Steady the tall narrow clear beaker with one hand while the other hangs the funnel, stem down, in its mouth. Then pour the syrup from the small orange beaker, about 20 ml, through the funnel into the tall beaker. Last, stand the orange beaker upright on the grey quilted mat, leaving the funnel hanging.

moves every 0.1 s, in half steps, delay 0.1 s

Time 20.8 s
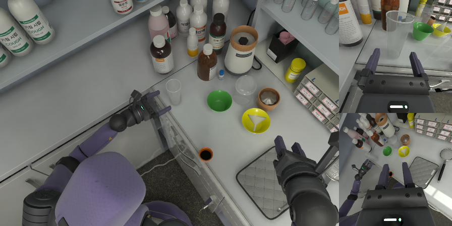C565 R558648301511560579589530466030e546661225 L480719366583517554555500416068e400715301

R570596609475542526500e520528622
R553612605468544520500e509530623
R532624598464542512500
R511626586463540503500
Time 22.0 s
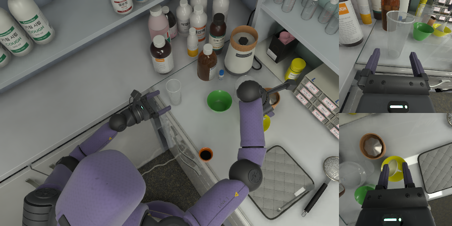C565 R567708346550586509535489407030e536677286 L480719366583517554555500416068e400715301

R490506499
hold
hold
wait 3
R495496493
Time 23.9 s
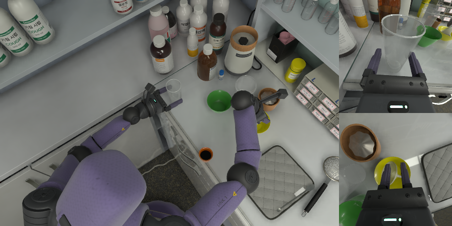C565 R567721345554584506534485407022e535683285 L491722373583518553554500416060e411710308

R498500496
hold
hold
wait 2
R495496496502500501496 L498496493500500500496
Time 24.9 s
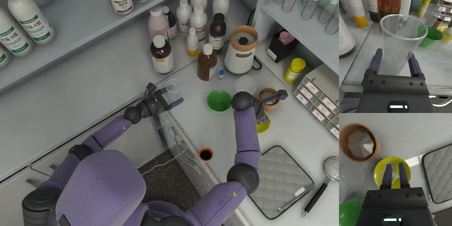C565 R568721345554584507534485407014e536684285 L492722374583518553554500416058e412709309

R495498496500500500496
R497498497500500500497 L498494493500500500496
R497496497500500500497
L497496495500500500496
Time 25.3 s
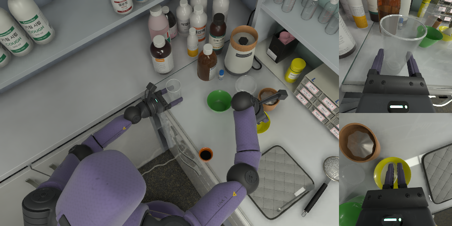C565 R568722345554584506534485407006e535684285 L492722374583518553554500416050e412709309

R497498495500500500497
L497496495500500500496
hold
R497488497500500500506 L498496493501500498496
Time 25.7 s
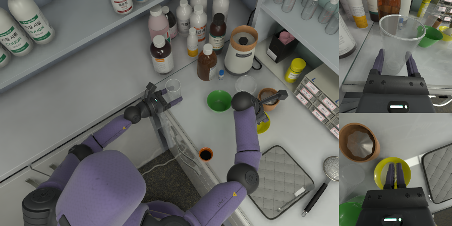C565 R568722344554584506534485407005e536684285 L492722374583518553554500416046e412709309

R495472496
R493458496503500500500 L498496493500500500500
R490448499504496501500 L498496493500500500506
R479452506507490504500
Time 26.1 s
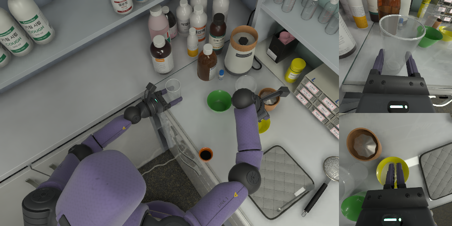C565 R567715345554584508534486407005e536682285 L492722374583517553554500416046e411709309

R466464513512484508500
R458476519515478510500
R452482522518474510500
R449484523519472511500
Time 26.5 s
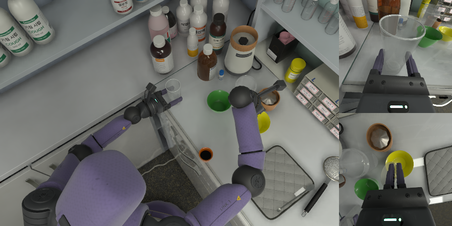C565 R560708349547585523548497412005e538680283 L492722374583517553554500416046e411709309

R448484521519472511500
R445484522519472511500
R445482522521472512500
R447482523520472514500
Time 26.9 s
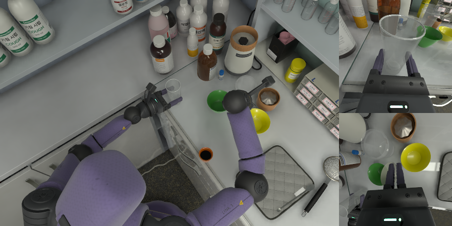C565 R549705354533584544565514425005e540681280 L492722374583517553554500416046e411709309

R447482523520474514500
R445484522519472511500
R445482522519472511500
R445482522521472512500
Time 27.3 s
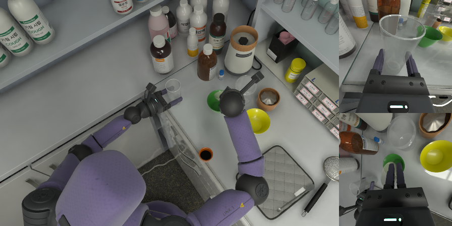C565 R537701359514578561577530443005e540683278 L492722374583517553554500416046e411709309

R446482520521472512500
R446480520519474511500
R446480520519474511500
R446480520521472512500
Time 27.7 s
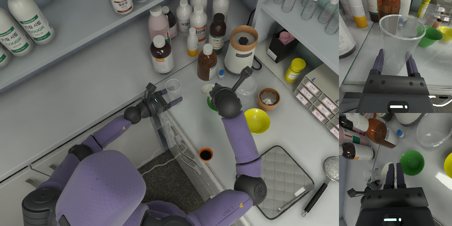C565 R526697365494569572583544465005e540685279 L492722374583517553554500416046e411709309

R446480517521472512500
R446482517519472511500
R446480517519472511500
R443480518519474511500
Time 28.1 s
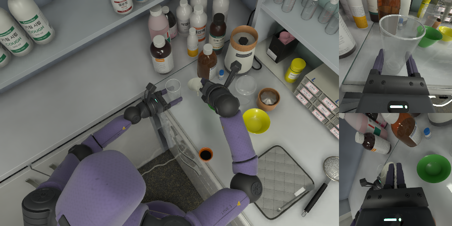C565 R514693369472556578583555491005e538688280 L492722374583517553554500416046e411709309

R445480516521474512500
R446480517521472512500
R447480516519472511500
R447480513519474511500
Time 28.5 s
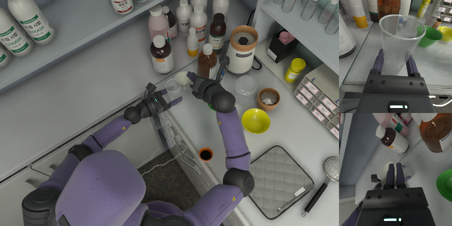C565 R503690374451540577577562516005e534690284 L492722374583517553554500416046e411709309

R450482513518476510500
R460490510515480507500
R473496504510488506500
R484500500505494504500
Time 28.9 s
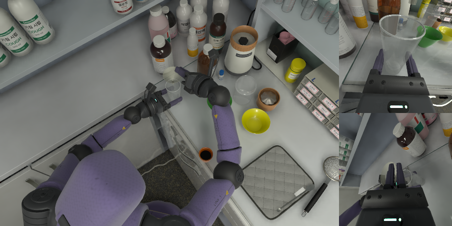C565 R493687377436527572568564536005e528692289 L492722374583517553554500416046e411709309

hold
hold
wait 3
R500498497
hold
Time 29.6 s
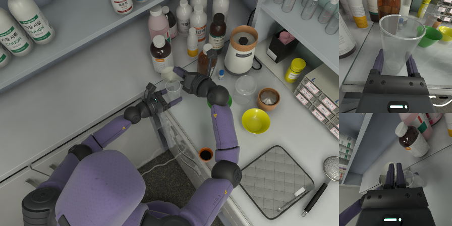C565 R492687377435526571567564538005e526693290 L492722374583517553554500416046e411709309

hold
hold
R497510497500498497500
R496524499500498494500
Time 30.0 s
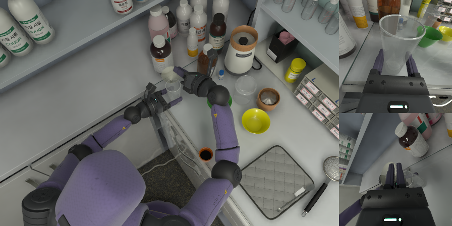C565 R493687377435526571567564538005e526693290 L492722374583517553554500416046e411709309

R493536499500498494500
R494542498497500495500
R497542497
R497536497500500497500
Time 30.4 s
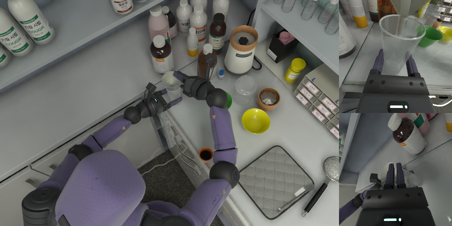C565 R492696378435529570569562538005e525695290 L492722374583517553554500416046e411709309

R497526497
R497516497
R497510497
R497506495500500500517 L500496494
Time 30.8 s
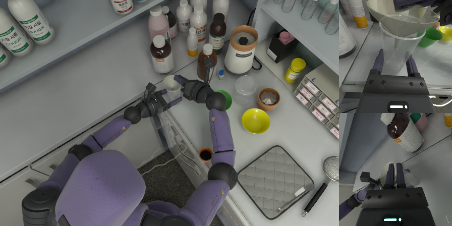C565 R492701378435530570569562538005e524697289 L492722374583517553554500416046e411709309

hold
R497500497
hold
R497498497
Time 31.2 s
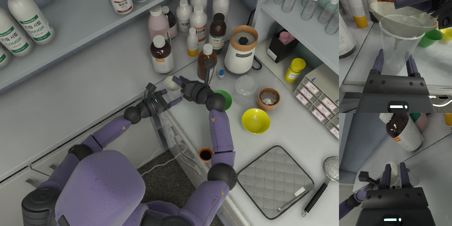C565 R492702378435530570569562538022e524698289 L492722374583517553554500416046e412709309

hold
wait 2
R504490493
R510482488
R517476483
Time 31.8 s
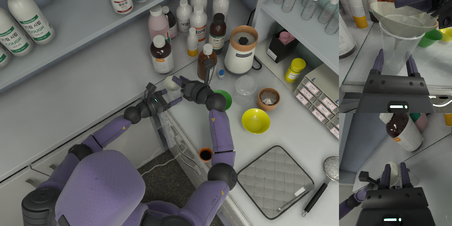C565 R493702378435530570569562538022e524697289 L492722374583517553554500416046e412709309

R521474481 L498496493499500502522
R522476474500498497500
R524482465502494494540
R527498447506490490540
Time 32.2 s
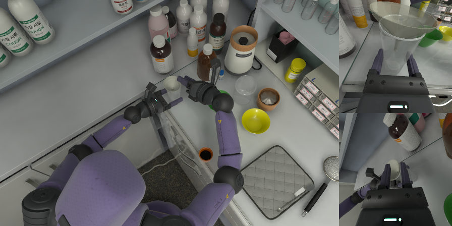C565 R497697374435530570569561538022e529696286 L492722374583518553554500416057e412709309

R528516430510486485540
R529528417514480480500
R530534412515478479500 L495494493
R529536410514478478500 L485492487
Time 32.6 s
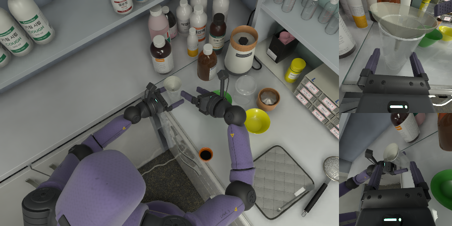C565 R504700360432533565571550549067e536698274 L492722374583518553554500416068e412709309

R529536410515478476500 L471488478
R529538410515476476500 L458482469
R531538408514476478500 L445478469499496502500
R531538408514478478500 L432472479495490503500
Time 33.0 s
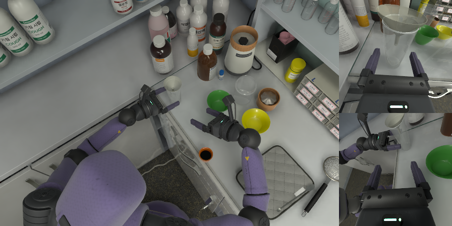C565 R511708341428538558569531566067e542698257 L486720370583518553554500416068e406712305

R532538409514478478500 L423464492491486508500
R532538409515478476500 L414458506487480510500
R531538414514478478500 L411456516484474513500
R525532427511482481500 L420462517485476511500
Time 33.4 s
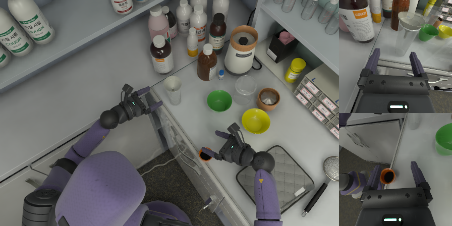C565 R519716321426545550561512579067e545694241 L470712368575526560563498422068e396715300

R519524443507486485500 L439470514489482509500
R508514465 L465484507493490505500
R502504486501498496500 L487494502
hold
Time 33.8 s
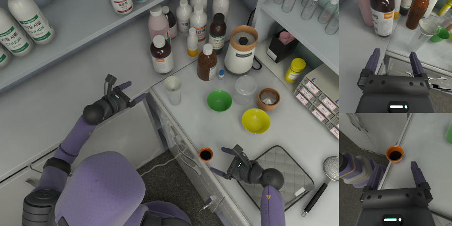C565 R523721309426550546553501585067e544693233 L457706371565536567573496432068e392712301

R498498499500500500500
R497498497
hold
hold
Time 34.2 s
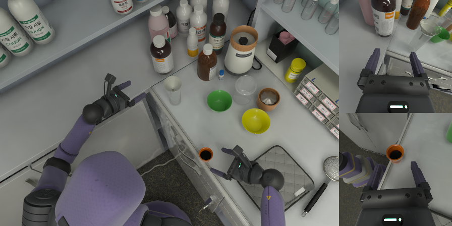C565 R524721309427550546553500585067e544693233 L457706371564537567573496432068e392712301

L498498496
hold
hold
hold
R489508504
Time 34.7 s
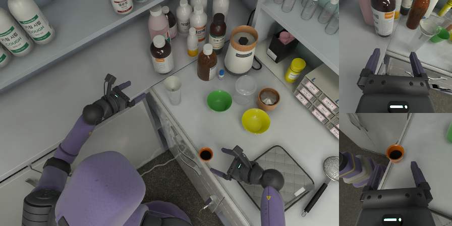C565 R524721309427550546553500585067e544693233 L457706371565537567573496432068e392712301

R479518509
R470524514
R465526517503500500496
R466524518
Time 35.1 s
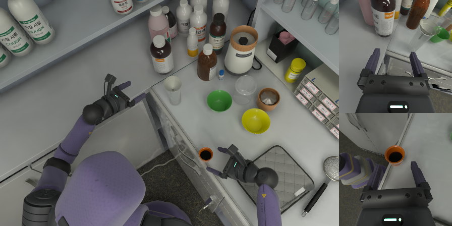C565 R520725312427550546553501585067e544695235 L457706371565537567573496432068e392712301

R469518515500500500500
R475512511
R484508507500500500496
R490504502
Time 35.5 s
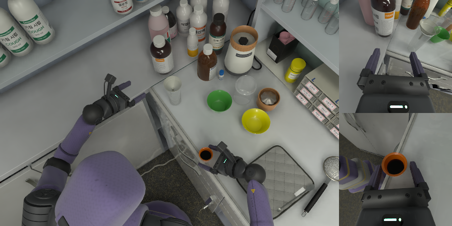C565 R513730315426550546553500585063e542699238 L457706371564537567573496432068e392712301

R496500499500500500497
hold
hold
R498498496500500500496
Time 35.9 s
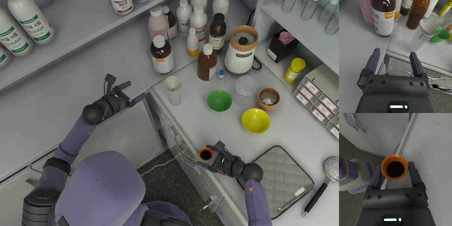C565 R512731316426550546553500585056e542699239 L457706371565536567573496432068e392712301

hold
R498498499501500498496
R498498499
R497498497500500500496
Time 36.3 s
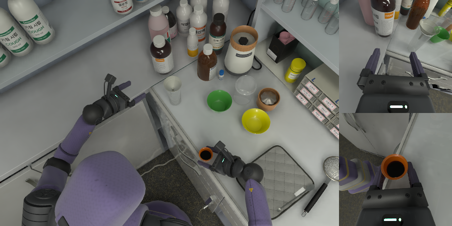C565 R513731316426550546553500585048e542699239 L457706371565536567573496432068e392712301

hold
R497498497500500500496
hold
R500498497500500500496
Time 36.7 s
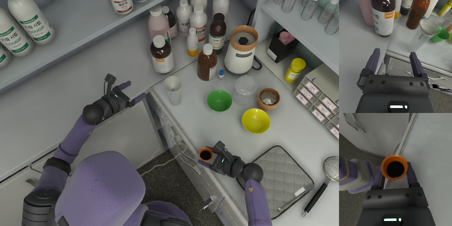C565 R512730316426550546553500585044e542699239 L457706371565536567573496432068e392712301

hold
R497488497
R496472499
R496458507500504500500
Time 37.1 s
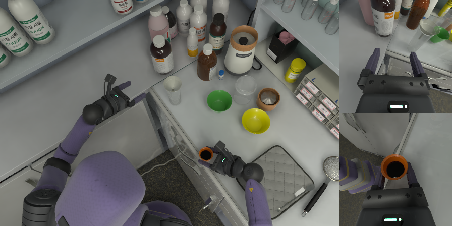C565 R513730316426550546553500585043e542699239 L457706371565537567573496432068e392712301

R492446522500506500500 L497500497
R485444542500510500500
R481450563500514500500
R479452574503516500500
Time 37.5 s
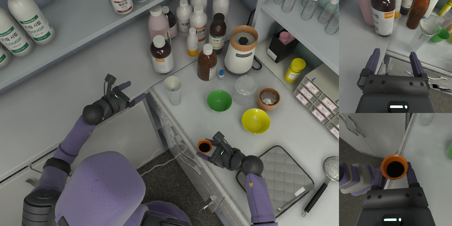C565 R511719322428550549556501583043e545695242 L457706371565536567573496432068e392712301

R477452577503518500500
R472452576500522500500
R468454575500526500500
R459456573501530498500
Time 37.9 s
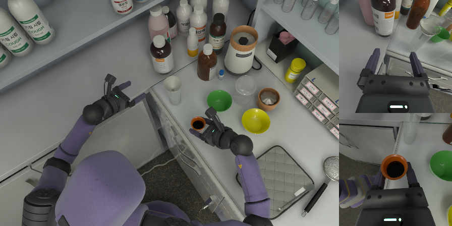C565 R506709339436550558567500574043e544697256 L457706371564537567573496432068e392712301

R452456569501536498500e469510574
R450456568502538501500
R450456565502538501500
R449454564503538500500
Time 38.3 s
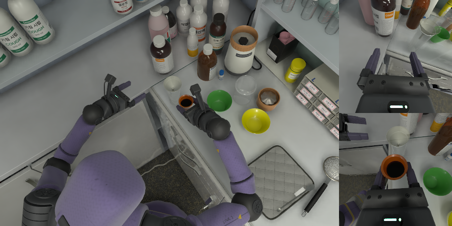C565 R497700355452551572583500555043e538698272 L457706371564537567573496432068e392712301

R450456562503538500500
R449464551500538500500
R447474531500538500500
R451484508499534502500
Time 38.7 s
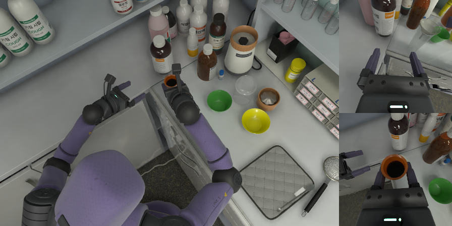C565 R487692368474550582595500530043e525696289 L456706371564536567573496432068e392712301

R457494489498530506500
R467500483492522512500
R483504486488512521500
R495504493485506527500
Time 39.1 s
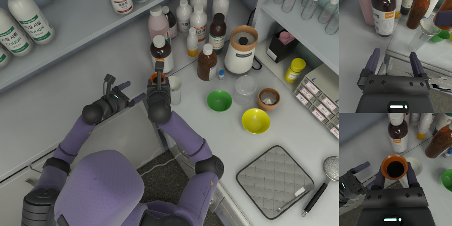C565 R477690368491552585600505508043e515696295 L456706371565536567573496432068e392712301

R500504497484502531500
R501500496484500528500
R503500497488500524500
R500498497493500515500
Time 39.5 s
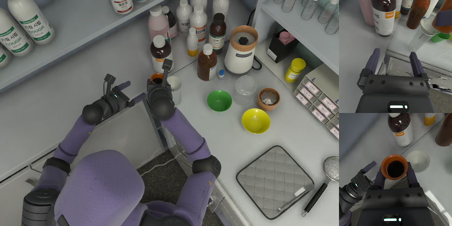C565 R477691368481559579596527503043e513697296 L456706371565536567573496432068e392712301

R500498497
hold
hold
hold
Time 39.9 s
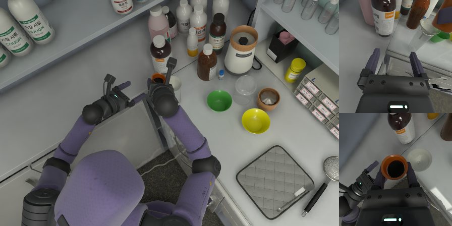C565 R477691368477560577594533502043e513697296 L456706371565536567573496432068e392712301

hold
R503500497
hold
R503498497
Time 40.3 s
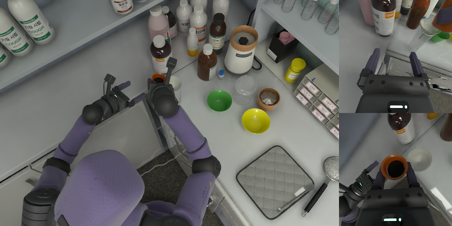C565 R477691368477560577594533502043e513697296 L456706371565536567573496432068e392712301

hold
hold
hold
hold
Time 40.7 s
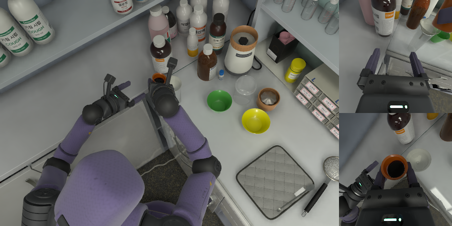C565 R477691368477560577594533502043e513697296 L456706371565536567573496432068e392712301

hold
hold
hold
R501500498495500509500
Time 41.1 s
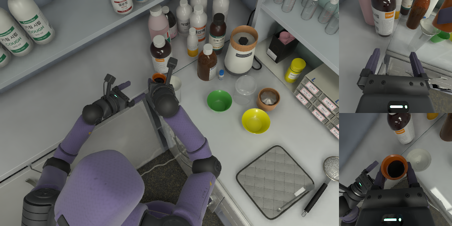C565 R477691368477560577594533502043e513697296 L456706371565536567573496432068e392712301

R503500500493500518500
R504500501489500525500
R506502500485500530500
R506504500484500531500
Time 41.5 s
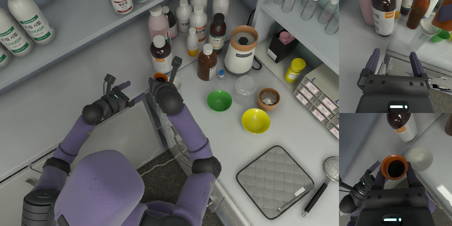C565 R477691369470561573590544500043e513697295 L456706371565536567573496432068e392712301

R504504501484500531500
R503504500484500528500
R503502497485500527500
R501500496486500525500
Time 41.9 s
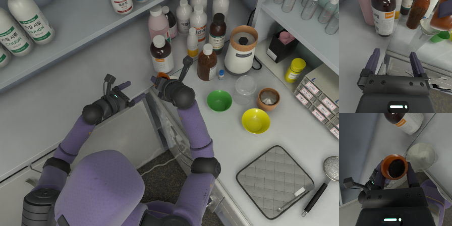C565 R478693369456561565577563493043e513698295 L456706371565536567573496432068e392712301

R500500497488500524500
R500500497488500524500
R500498497488500524500
R500496497489500522500
